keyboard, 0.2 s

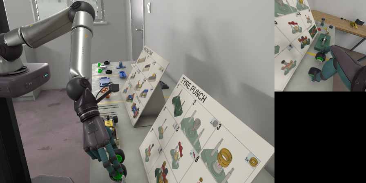R -75 422 565, 40 91 4, 12 -1 -99, 92, tips 14 -5 124, 24 102 125, 6 102 125, -10 41 58, -21 41 53. Base. Camera 482, -1 35 93, 100 3 0

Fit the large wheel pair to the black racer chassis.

> r29 w2 q1 x15 ring 0 1 -2 little 0 1 -2
